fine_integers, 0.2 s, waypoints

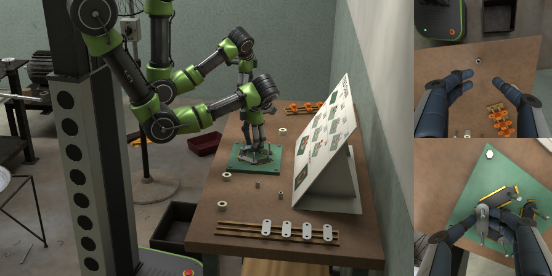R 412 138 34, 0 -1 -100, 72 -69 0, 20, tips 0 -20 145, 12 18 146, -12 16 146. L 295 461 95, 0 0 -100, 3 100 0, 33, tips 0 26 145, 12 -25 147, -12 -25 147. Base. Camera 825 -1350 820, -32 84 -44, 94 35 -3
41232,13765,3423,28853,12313,-52,1998,0,-1978,14535,1152,1832,14606,-1152,1627,14635,29535,46123,9530,-405,-31398,69,3338,0,2564,14550,1152,-2488,14684,-1151,-2480,14660,0,0,0

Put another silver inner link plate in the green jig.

41202,13694,3550,28855,12313,-53,2551,0,-2273,14534,1152,2184,14605,-1151,1975,14631,31253,41545,9353,-1707,-31344,82,3331,0,2550,14557,1152,-2398,14649,-1151,-2470,14666,0,-3,0
